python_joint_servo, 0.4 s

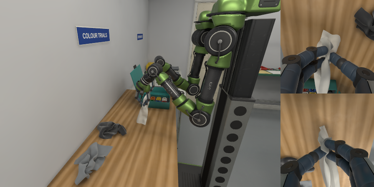R joints -17 -1 136 -6 -95 -164, 439 -108 1079, 0 10 -99, -100 -2 0, 0, tips 0 -9 145, 12 4 147, -12 4 147. L joints -15 -2 137 -5 -95 -165, 438 121 1079, 0 -11 -99, 100 0 0, 0, tips 0 11 145, 12 -7 146, -12 -6 147. Torso joints 719. Base. Camera 276 944 1494, 20 -90 -38, -98 -21 0
right.servo_j([-0.302, -0.018, 2.375, -0.107, -1.654, -2.869])
right.gripper.move(0.000)
right.move_thumb(0.000, -0.009, 0.145)
right.move_index(0.012, 0.004, 0.147)
right.move_middle(-0.012, 0.004, 0.147)
left.servo_j([-0.261, -0.031, 2.389, -0.086, -1.651, -2.879])
left.gripper.move(0.000)
left.move_thumb(0.000, 0.011, 0.145)
left.move_index(0.012, -0.007, 0.146)
left.move_middle(-0.012, -0.006, 0.147)
torso.move(0.719)
base.move(0.000, 0.000, 0.000)

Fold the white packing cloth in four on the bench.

right.servo_j([-0.295, -0.038, 2.376, -0.115, -1.640, -2.878])
right.move_thumb(0.000, 0.012, 0.134)
right.move_index(0.012, -0.013, 0.138)
right.move_middle(-0.012, -0.013, 0.138)
left.servo_j([-0.266, -0.050, 2.386, -0.113, -1.635, -2.883])
left.move_thumb(0.000, -0.011, 0.134)
left.move_index(0.012, 0.008, 0.139)
left.move_middle(-0.012, 0.012, 0.138)
